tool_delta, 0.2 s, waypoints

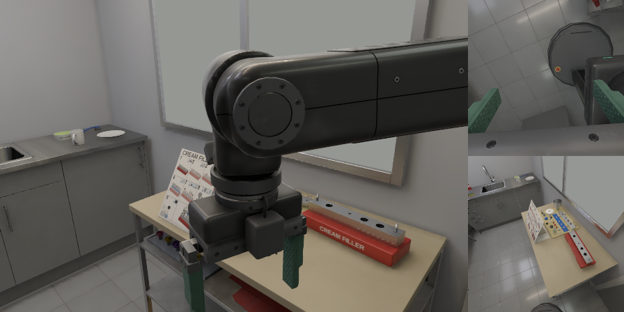R 9 263 297, 0 100 0, 88 0 48, 110. Base. Camera 665, -1 32 95, 100 2 0

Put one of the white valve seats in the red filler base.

R499503499500500500500 B503505492
